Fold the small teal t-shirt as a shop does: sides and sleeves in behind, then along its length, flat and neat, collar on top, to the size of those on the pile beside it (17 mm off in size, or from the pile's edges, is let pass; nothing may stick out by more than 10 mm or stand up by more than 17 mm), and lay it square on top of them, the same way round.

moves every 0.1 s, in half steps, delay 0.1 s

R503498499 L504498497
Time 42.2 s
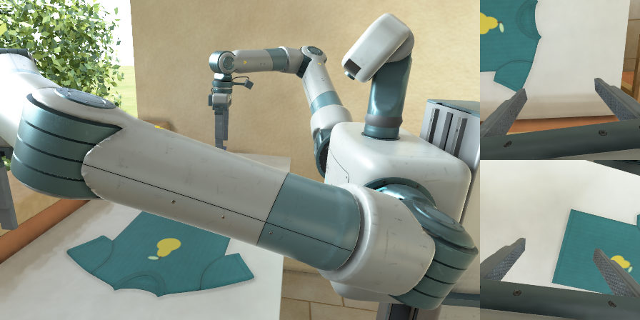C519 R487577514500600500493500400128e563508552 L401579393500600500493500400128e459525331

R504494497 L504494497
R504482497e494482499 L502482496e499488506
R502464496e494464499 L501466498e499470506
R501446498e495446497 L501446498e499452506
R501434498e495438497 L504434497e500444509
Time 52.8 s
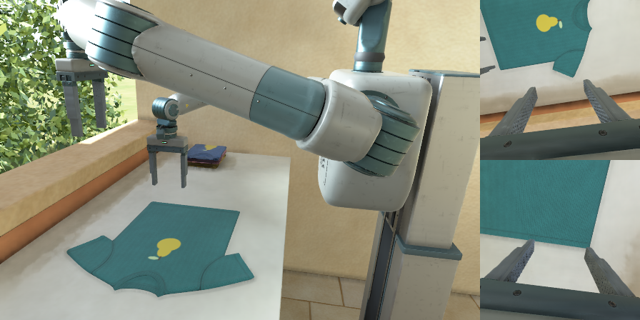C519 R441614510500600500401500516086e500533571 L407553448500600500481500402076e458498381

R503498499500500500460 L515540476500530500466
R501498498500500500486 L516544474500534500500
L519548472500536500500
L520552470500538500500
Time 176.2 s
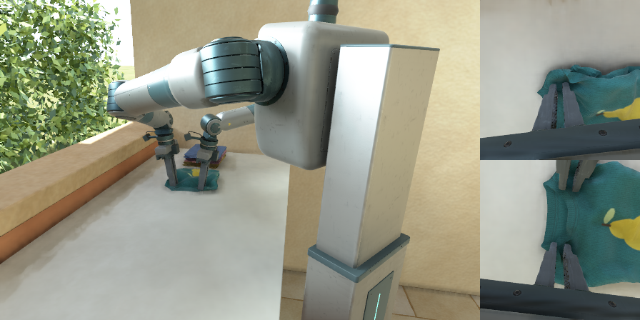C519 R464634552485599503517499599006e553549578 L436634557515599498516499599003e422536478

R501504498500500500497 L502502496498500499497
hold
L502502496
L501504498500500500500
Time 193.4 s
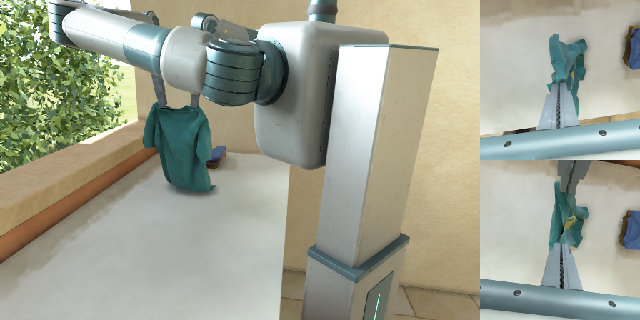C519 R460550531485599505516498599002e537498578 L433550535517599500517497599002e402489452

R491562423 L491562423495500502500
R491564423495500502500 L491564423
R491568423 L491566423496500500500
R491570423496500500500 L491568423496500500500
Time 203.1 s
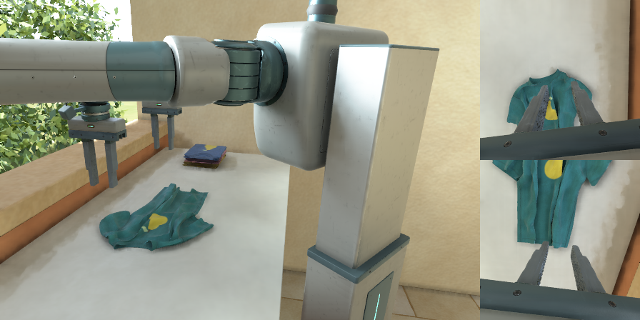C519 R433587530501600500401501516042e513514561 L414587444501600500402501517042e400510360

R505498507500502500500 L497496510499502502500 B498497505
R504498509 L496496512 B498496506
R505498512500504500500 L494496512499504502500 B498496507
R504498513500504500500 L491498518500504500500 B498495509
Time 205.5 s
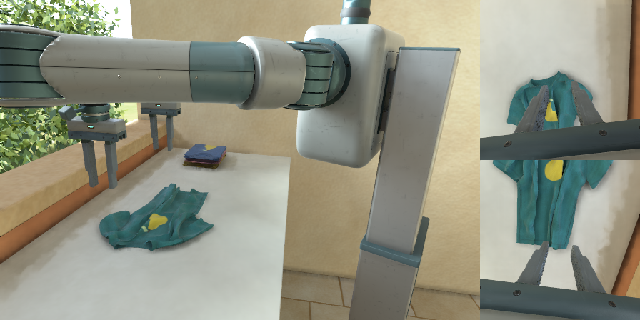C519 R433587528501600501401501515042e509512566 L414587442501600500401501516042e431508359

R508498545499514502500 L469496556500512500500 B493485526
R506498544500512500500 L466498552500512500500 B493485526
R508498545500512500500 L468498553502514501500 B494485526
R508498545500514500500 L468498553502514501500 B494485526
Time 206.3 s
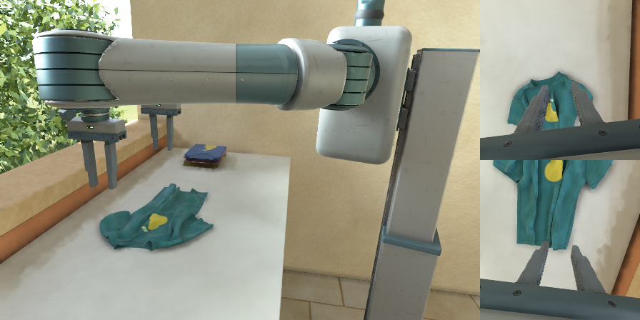C519 R433587528501600500401500515042e507512570 L415587442501600500401501516042e447509363

R507500542500512500500 L469498551500512500500 B494486524
R506500541500512500500 L469498551502512501500 B494486523
R507498539500512500500 L470498550501512503500 B494486523
R509496539500512500500 L473496547501512503500 B494487523
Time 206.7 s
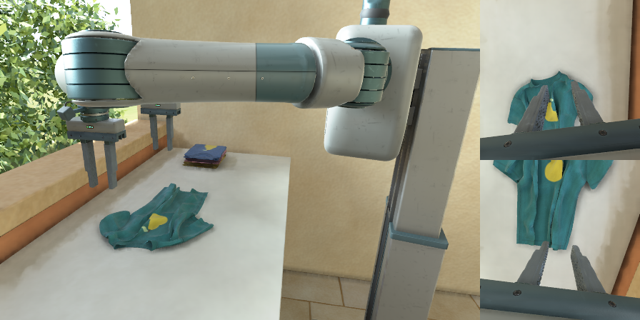C519 R433587528501600500401501515042e506512572 L414587442501600500401501516042e454509367

R507496538502512501500 L474496545499512502500 B494488522
R507498535502512501500 L475498543499512502500 B495488521
R507498535500510500500 L474498541500510500500 B495488520
R507498535500510500500e503504511 L474498541500510500500e484498553 B495489519
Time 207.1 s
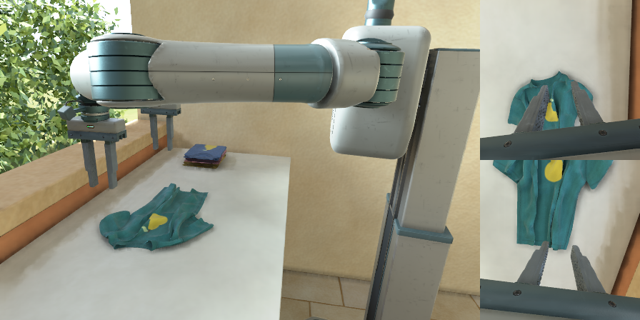C519 R433587527500600501401500515042e504512574 L415587441501600500401501516042e461509371

R506498532500508500500e509510514 L477498540500510500500 B495490517
R508496529499508502500 L480496535501510503500 B496491517
R506498528499508502500 L481496533501508503500 B496491516
R507500526500508500500 L482498531501506503500 B496491515
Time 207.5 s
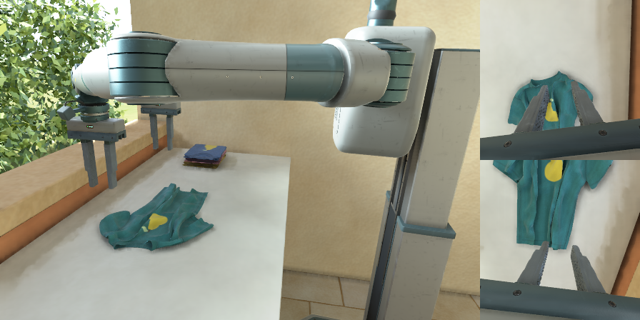C519 R433586528500600500401500515042e503512576 L414587441501600500401501516042e466508375

R503500524500508500500 L484498530500506500500 B496492513
R506498523500508500500 L485498528500506500500 B497493512
R505498521500506500500 L487498525500506500500 B497494511
R505498516500504500500 L488498519499506502500 B497494510
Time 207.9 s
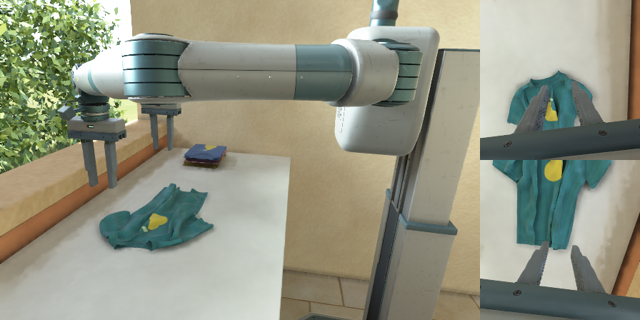C519 R433587528500600500401500516042e502513578 L414587442501600500401501516042e470509378

R504498513500504500500 L491498518 B498495508
R504496513500504500500 L493498514499504502500 B498496507
L494498512 B499497506
R503498508 L495498509500502500500 B499498504
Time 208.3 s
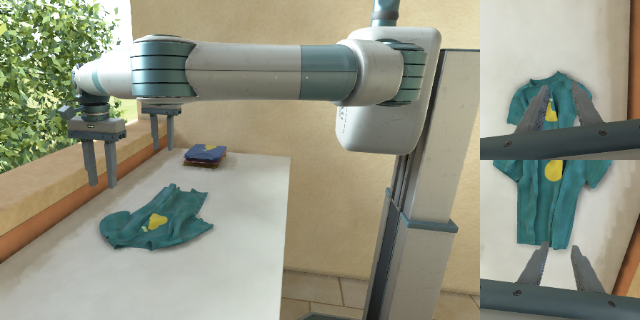C519 R433587528500600500401500516042e502513579 L414587442500600500401500516042e473509381

R502498505500502500500 B499499503
L500498504
hold
hold
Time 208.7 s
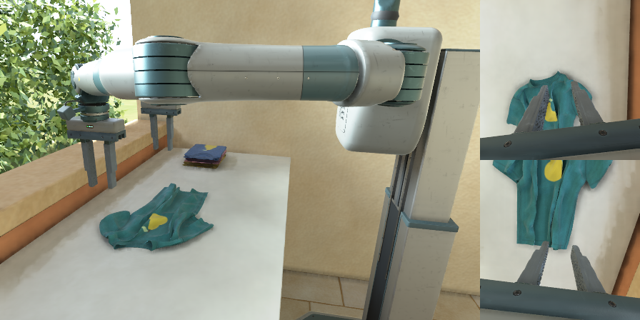C519 R433587528501600500401500516042e501513579 L414587442500600500401500516042e473509381

hold
R510508503500500500493 L514506503500496500496
R521516504 L528516508500490500500
R532528508500500500494 L542526511500484500500
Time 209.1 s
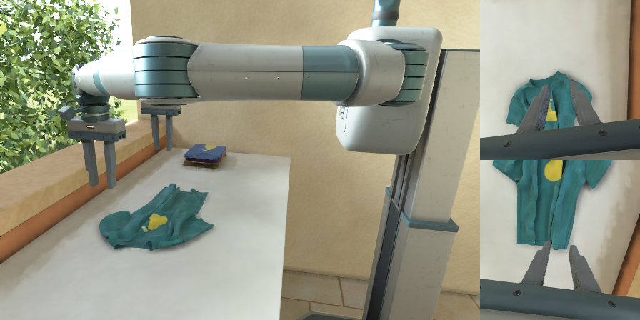C519 R433587528501600500401501516035e502513579 L414587442500600500401500515038e473509381

R536532510 L551532515500482500500
R542538511 L556538518500480500500
R544542511 L560542520500478500500
R548548512 L566546521500474500500
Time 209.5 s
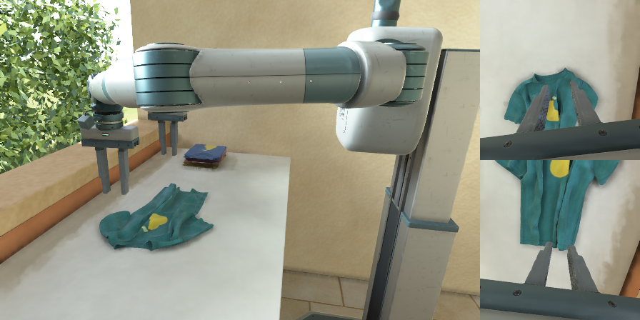C519 R439593530500600500401500516029e504515583 L422593445500600500400500505038e474512379

R549550514 L569548523500472500500
R553552514 L572550522500472500500
R555552515 L574552523500472500500
R555552515 L576554524500472500500
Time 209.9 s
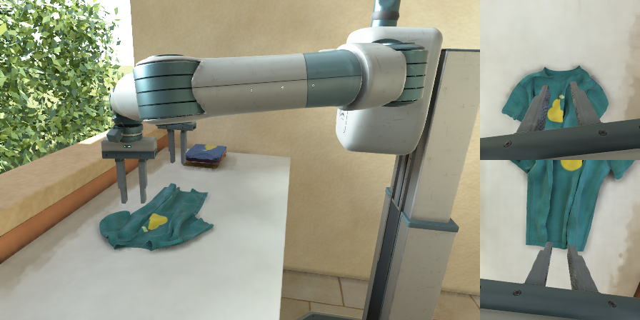C519 R447601532500600500401500516029e508520589 L433601448500600500401500490038e475516376

R553552514 L576554524500472500500e501532503
R553554514 L575554521501472498500e501530503
R552552513 L572552522501472498500
R550548512 L570548521503472499500
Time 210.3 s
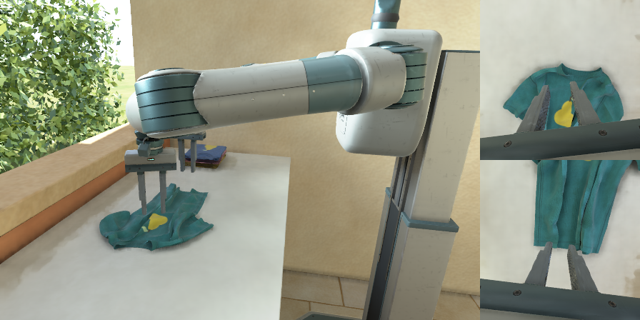C519 R455610534500600500401500516029e512525594 L445610452500600500403500474038e476521376

R548546512 L568546522500474500500
R545544512 L562544519500476500500
R542542511 L556540518500478500500
R538536509499502502500 L551536515500482500500
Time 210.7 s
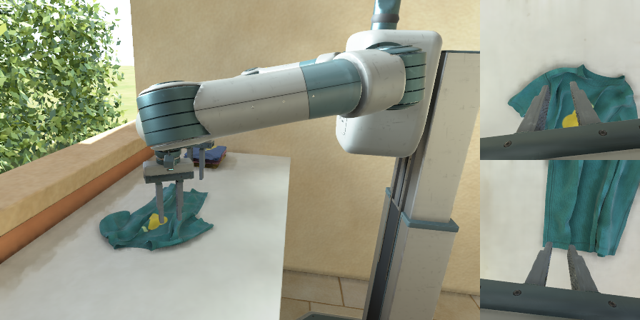C519 R462618536500600500401500516029e516529598 L455618455500600500408500460038e476526376

R532530508 L544530511500484500500
R523520503 L531518509
R512510502500500500500
hold
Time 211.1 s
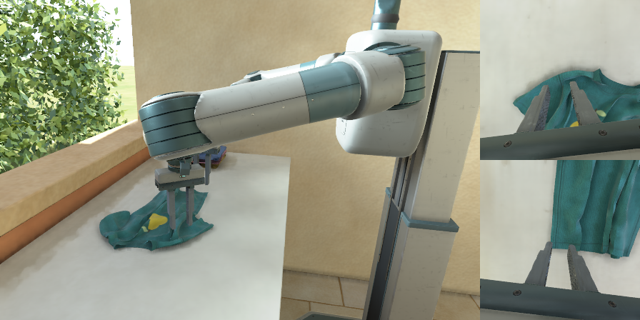C519 R467623537500600500401500517029e520533601 L461623457500600500412500453038e477530377

L503500499
hold
hold
L501498498
hold
R501496498 L500498496
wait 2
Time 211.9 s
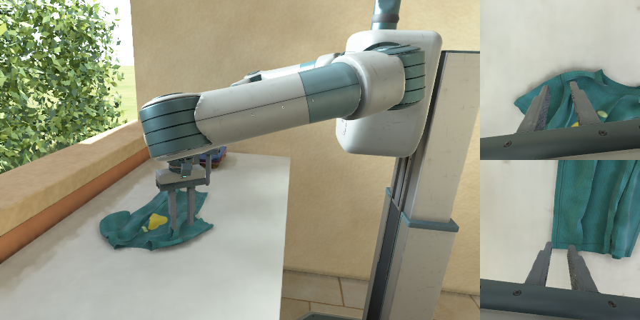C519 R467623537500600500401500517029e520533601 L462623457500600500412500452038e477531377

hold
hold
R503510499 L503508499
R501522498 L501522498
R503536499 L501534498
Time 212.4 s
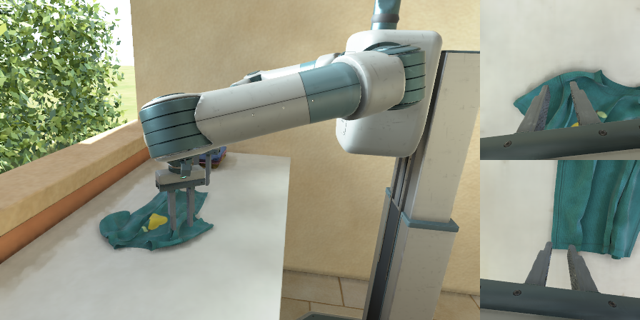C519 R467624537500600500401500517029e520533601 L462624457500600500412500452038e477531377

R501544498 L500542500
R503544499 L502542501
R501538498 L502536501
R503526499 L503524499e501512507
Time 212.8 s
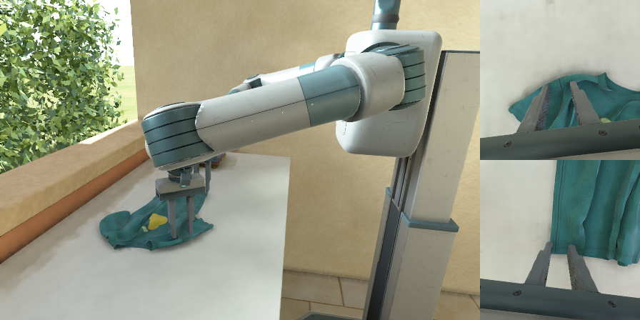C519 R467631537500600500401500517029e520537599 L461631457500600500412500453038e477535378

Le500504504
hold
hold
hold
hold
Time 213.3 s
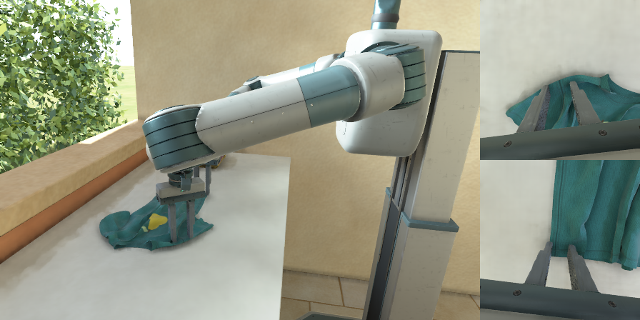C519 R467634537500600500401500517029e520538599 L462633457500600500412500453038e478536379

hold
L502498501
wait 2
L502500501
R501502498 L502502501
R501504498 L503506499
R503508499 L503506499
R503508499 L501506498
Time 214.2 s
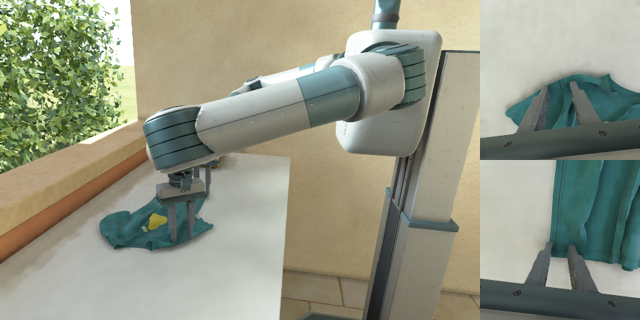C519 R467634537500600500401500517029e520539599 L462634457500600500412500452038e478536379

R503508499 L501506498
R503508499 L503508499
R503510499 L503508499
R503508499 L502508501
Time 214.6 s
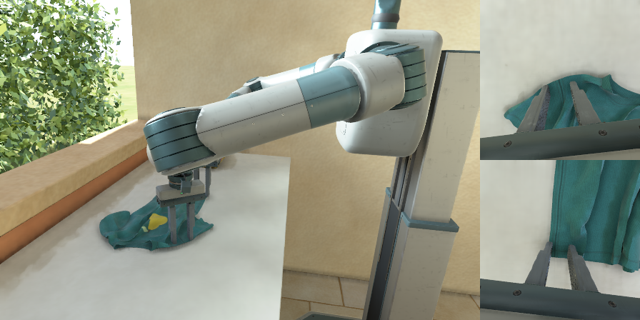C519 R467635537500600500401500517029e520539598 L462635457500600500412500453038e478537379

R503506499
hold
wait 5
R503506499500500500493 L503506499500500500493
L503504499
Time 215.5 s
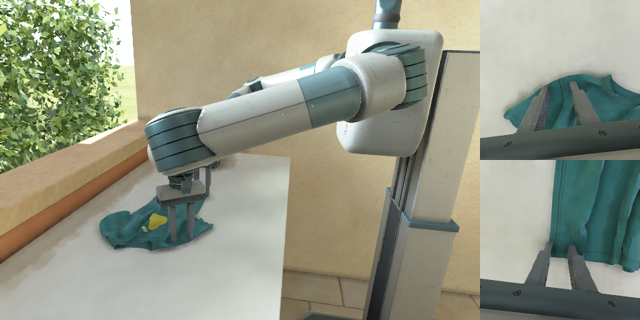C519 R467635537499600500401499517029e520539598 L461635457500600500412500452038e478537379

R504506500499500497493 L503504499500500500493
hold
R504506500499500497494 L501506498500500500493
hold
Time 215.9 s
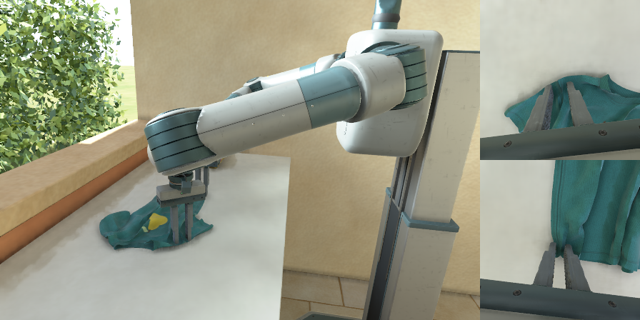C519 R467635537500600500401500517016e520539598 L462635457500600500412500453026e478537379

R504504500500500500497 L501504498500500500493
R504506500
R504506500500500500497 L503506499500498500495
hold
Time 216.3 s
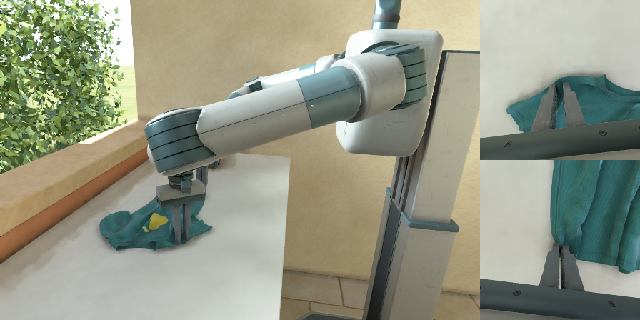C519 R467635537499600500401499517005e520539598 L461635457500600500412500453013e478537379

L503504499500500500497
hold
hold
R504506500501500498504 L502506496
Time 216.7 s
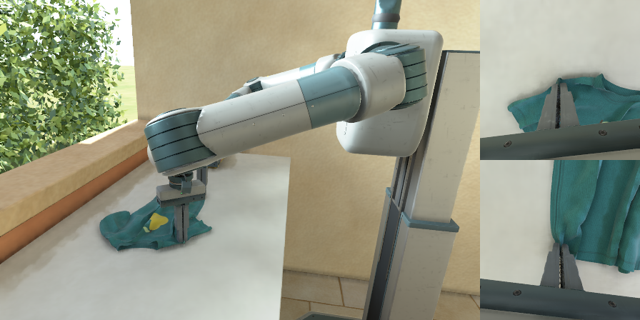C519 R467635537499600500401499517004e520539598 L461635457500600500412500452003e478537379

L502506496500500500497
hold
hold
L503504499500500500504
hold
L503506499
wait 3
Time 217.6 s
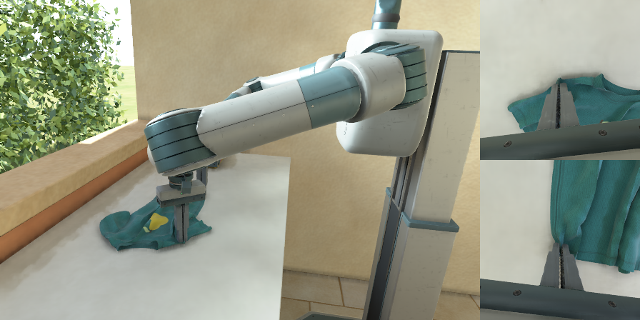C519 R467635537500600501401499516004e519539598 L461635457499600500412500452003e478538379

hold
hold
L504504497
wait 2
R505492503498500499500 L499490493498502499500
R505476503 L495476488498506499500
R503458504 L489458483500510500500
R499442502498500499500 L486444484500512500500
R496432500 L484434483500514500500
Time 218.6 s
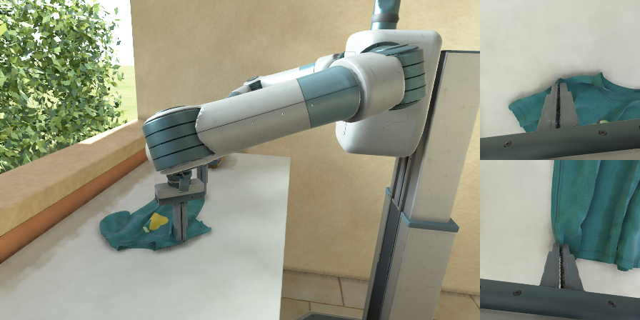C519 R467632537500600500401500517004e520538599 L460632456500600500411500455002e478536378

R496428500 L482428482500516500500
R491422500 L479422484501518498500
R490418502 L476420485501518498500
R487414502 L473416486498518499500e495448493
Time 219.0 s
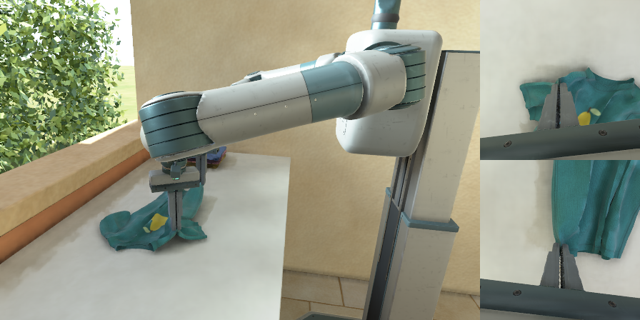C519 R466621537500600499401500516004e520532601 L457621453500600500407500463002e478529374

R487410502 L472412488498520499500e495442493
R485408503 L472408490500520500500
R483408502 L469408491500522500500
R481406501 L468406492500520500500
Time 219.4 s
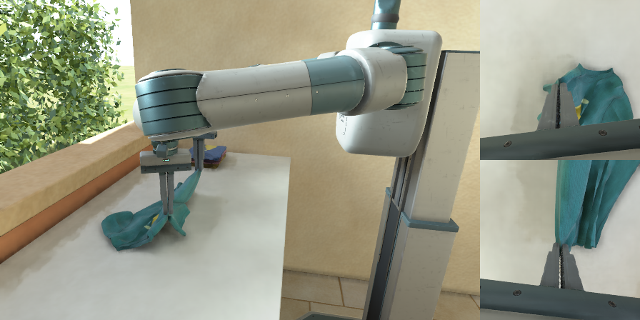C519 R464607538500600499401500516004e519525602 L453608451500600500404500473002e477520372

R478408502 L468408492498522499500
R478410502e487446491 L469408495498520499500
R478410504e486450488 L469410495498520499500
R476412503e488450489 L470410498500520500500
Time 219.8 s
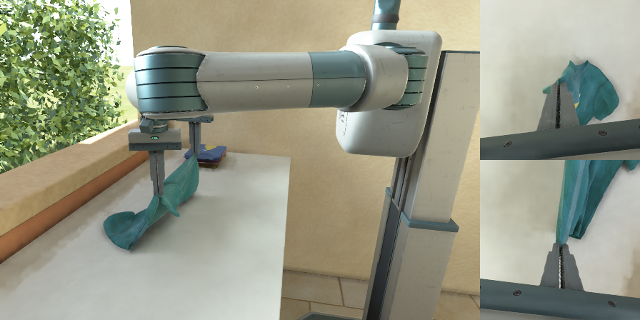C519 R460593538500600499401501516004e518517602 L447593450501600500401501484002e477512371

R478416504 L469414499499520502500
R478420504 L470418500499518502500
R478424504 L470424500500518500500
R478430504 L473428500500516500500e497466514
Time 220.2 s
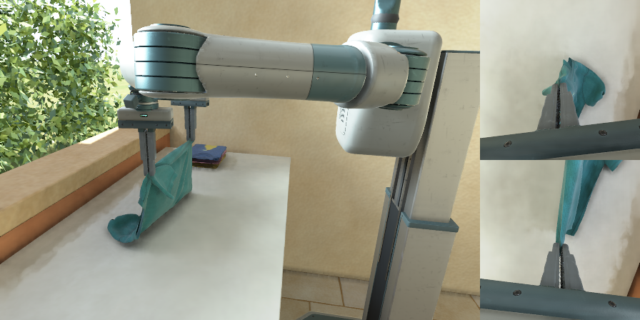C519 R456579539501600499401501516004e516510600 L442579450500600500400500495002e476505373

R478434504 L475434500500516500500e497464519
R480442503502500501500 L478440502499514502500
R483450502 L481450501500512500500
R490466502 L488466501
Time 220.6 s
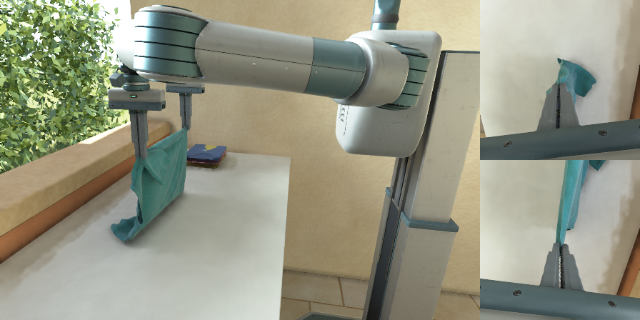C519 R452568540501600499401501516004e515504598 L437568450501600500400501504002e476499375

hold
L500492500
hold
hold
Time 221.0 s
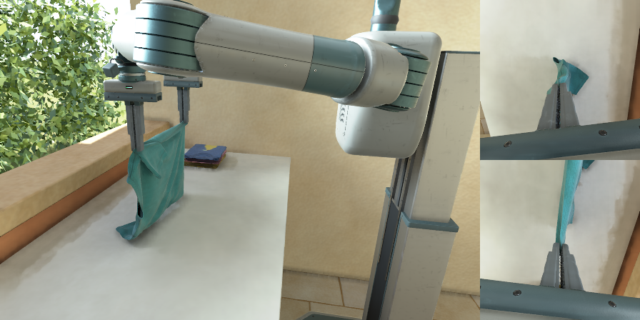C519 R450564540500600500401500517004e514502597 L435564450501600500400501507002e476497376

hold
hold
hold
hold
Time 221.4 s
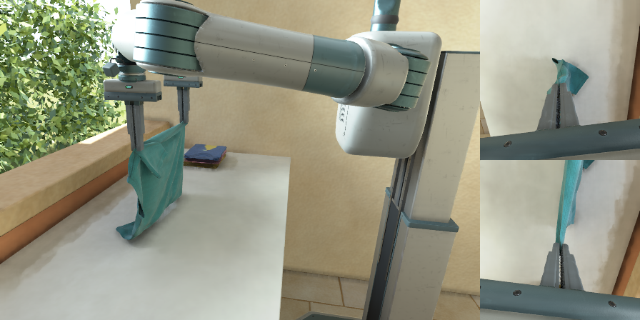C519 R450564540500600500401500517004e514502597 L435564450501600500400501507002e476497376

hold
hold
R513504498 L514506498
R525512495 L527514496501502503500
